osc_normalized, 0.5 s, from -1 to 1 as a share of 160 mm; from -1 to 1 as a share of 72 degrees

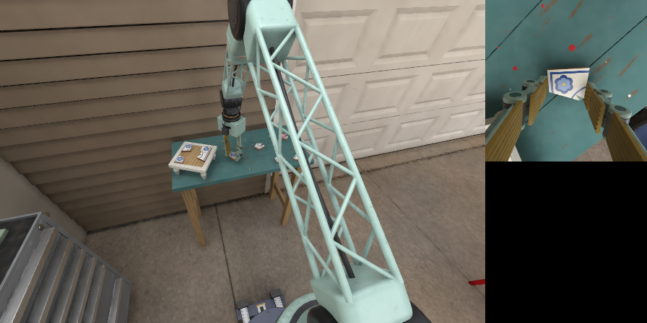R 892 26 45, 0 0 -100, -77 -64 0, 60. Camera 60 189 800, 70 -18 -69, -26 -97 0

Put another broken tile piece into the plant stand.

[-0.014, 0.035, 0.302, -0.002, 0.001, 0.298, 0.42]
